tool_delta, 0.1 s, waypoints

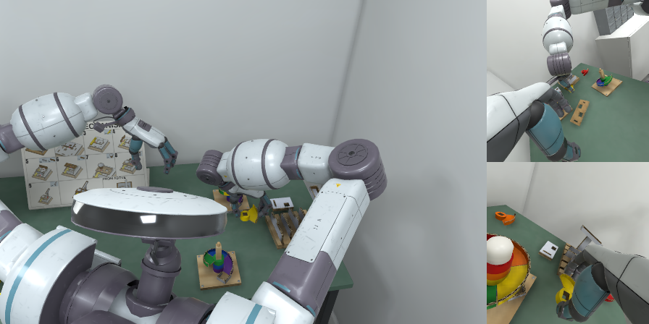R 63 908 925, 5 100 0, 99 -5 13, 56, tips 22 19 153, 33 95 154, 9 96 155. L -258 747 956, 0 100 -1, -100 1 4, 71, tips 21 -12 154, 34 -104 155, 9 -104 154. Base. Camera 979, 3 60 80, 100 -5 0

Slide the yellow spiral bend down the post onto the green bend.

R480489472500499517485t501512499i499494499m500494499 L501500500500500501500t500500500i500499500m500499500 B500500500
